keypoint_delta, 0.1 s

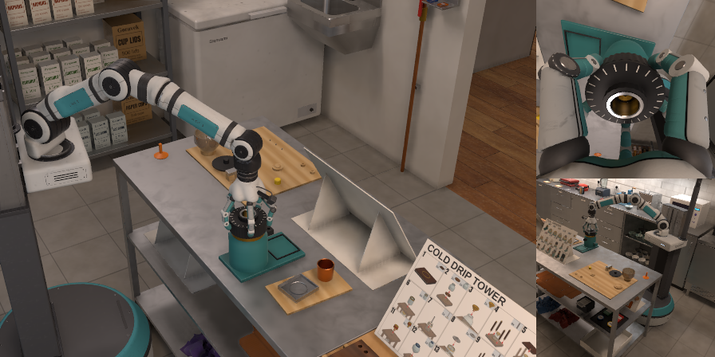R -48 1198 1637, 0 100 0, -99 0 15, 106, tips 0 -62 147, 58 -19 146, 36 49 147, -35 49 146, -58 -19 146. Base. Camera 2146, 1 54 84, 100 -1 0

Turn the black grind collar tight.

R500498500488501503514501498t500501500i499500500m500499500r501499500l501501500 B500500500
